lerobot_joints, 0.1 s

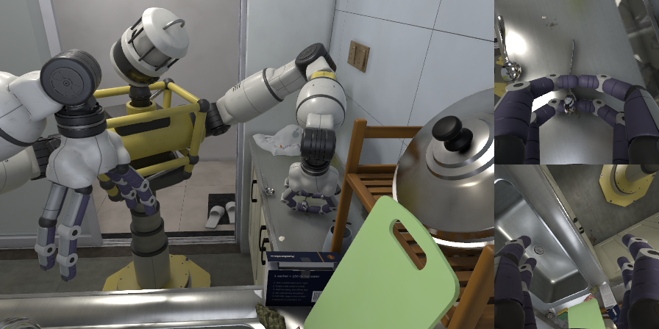R joints 118 42 -77 99 -66 115 128, 614 -308 192, 0 0 -100, -45 90 0, 202, tips 29 -117 235, 29 116 235, -29 116 235, -29 -116 235. L joints 135 27 -130 94 125 -100 -92, 628 360 12, -30 36 -88, 77 63 0, 0, tips 29 14 206, 29 -8 204, -29 -13 206, -29 13 206. Torso joints 327. Camera 1271 -436 678, -69 55 -46, 61 79 3
{"right_j1.pos": 117.7, "right_j2.pos": 42.0, "right_j3.pos": -76.6, "right_j4.pos": 98.5, "right_j5.pos": -65.9, "right_j6.pos": 115.2, "right_j7.pos": 127.7, "right_grip.pos": 100, "right_thumb_x.pos": 29.5, "right_thumb_y.pos": -116.6, "right_thumb_z.pos": 234.6, "right_index_x.pos": 29.5, "right_index_y.pos": 116.4, "right_index_z.pos": 234.7, "right_middle_x.pos": -29.5, "right_middle_y.pos": 116.4, "right_middle_z.pos": 234.7, "right_ring_x.pos": -29.5, "right_ring_y.pos": -116.4, "right_ring_z.pos": 234.7, "left_j1.pos": 134.5, "left_j2.pos": 26.9, "left_j3.pos": -129.9, "left_j4.pos": 94.5, "left_j5.pos": 125.2, "left_j6.pos": -100.3, "left_j7.pos": -91.8, "left_grip.pos": 0, "left_thumb_x.pos": 29.5, "left_thumb_y.pos": 13.7, "left_thumb_z.pos": 206.1, "left_index_x.pos": 29.5, "left_index_y.pos": -8.3, "left_index_z.pos": 204.2, "left_middle_x.pos": -29.5, "left_middle_y.pos": -12.6, "left_middle_z.pos": 206.1, "left_ring_x.pos": -29.5, "left_ring_y.pos": 12.6, "left_ring_z.pos": 205.9, "t1.pos": 327.2}

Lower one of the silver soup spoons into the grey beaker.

{"right_j1.pos": 117.7, "right_j2.pos": 42.0, "right_j3.pos": -76.6, "right_j4.pos": 98.5, "right_j5.pos": -65.9, "right_j6.pos": 115.2, "right_j7.pos": 127.7, "right_grip.pos": 100, "right_thumb_x.pos": 29.5, "right_thumb_y.pos": -116.6, "right_thumb_z.pos": 234.7, "right_index_x.pos": 29.5, "right_index_y.pos": 116.3, "right_index_z.pos": 234.7, "right_middle_x.pos": -29.5, "right_middle_y.pos": 116.3, "right_middle_z.pos": 234.7, "right_ring_x.pos": -29.5, "right_ring_y.pos": -116.3, "right_ring_z.pos": 234.7, "left_j1.pos": 134.6, "left_j2.pos": 26.9, "left_j3.pos": -129.8, "left_j4.pos": 94.4, "left_j5.pos": 125.2, "left_j6.pos": -100.5, "left_j7.pos": -91.9, "left_grip.pos": 6, "left_thumb_x.pos": 29.5, "left_thumb_y.pos": 18.9, "left_thumb_z.pos": 210.6, "left_index_x.pos": 29.5, "left_index_y.pos": -19.6, "left_index_z.pos": 210.5, "left_middle_x.pos": -29.5, "left_middle_y.pos": -21.6, "left_middle_z.pos": 212.1, "left_ring_x.pos": -29.5, "left_ring_y.pos": 21.6, "left_ring_z.pos": 211.9, "t1.pos": 327.1}
